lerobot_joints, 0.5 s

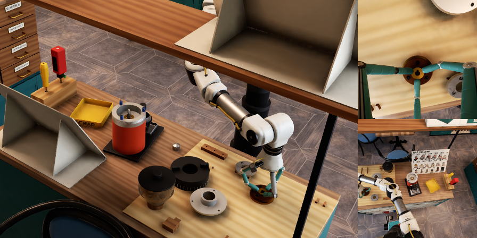R joints 70 -14 -83 53 -113 87 23, 478 260 844, 0 0 -100, -73 -69 0, 26, tips 0 -17 166, 18 10 167, -17 10 167. Torso joints 406. Base. Camera 1653 625 1991, -70 -42 -58, -55 83 6
{"j1.pos": 69.9, "j2.pos": -13.8, "j3.pos": -83.4, "j4.pos": 53.3, "j5.pos": -113.3, "j6.pos": 87.0, "j7.pos": 23.3, "grip.pos": 15, "thumb_x.pos": 0.0, "thumb_y.pos": -17.3, "thumb_z.pos": 165.7, "index_x.pos": 17.9, "index_y.pos": 9.9, "index_z.pos": 167.2, "middle_x.pos": -17.3, "middle_y.pos": 9.7, "middle_z.pos": 167.2, "t1.pos": 405.9, "forward.pos": 0.0, "left.pos": 0.0, "turn_left.pos": 0.0}

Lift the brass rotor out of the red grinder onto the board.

{"j1.pos": 69.7, "j2.pos": -13.9, "j3.pos": -83.4, "j4.pos": 53.1, "j5.pos": -113.4, "j6.pos": 86.9, "j7.pos": 23.2, "grip.pos": 24, "thumb_x.pos": 0.0, "thumb_y.pos": -28.0, "thumb_z.pos": 166.7, "index_x.pos": 23.6, "index_y.pos": 13.3, "index_z.pos": 167.0, "middle_x.pos": -24.5, "middle_y.pos": 13.6, "middle_z.pos": 167.0, "t1.pos": 405.8, "forward.pos": 0.0, "left.pos": -0.2, "turn_left.pos": 0.0}
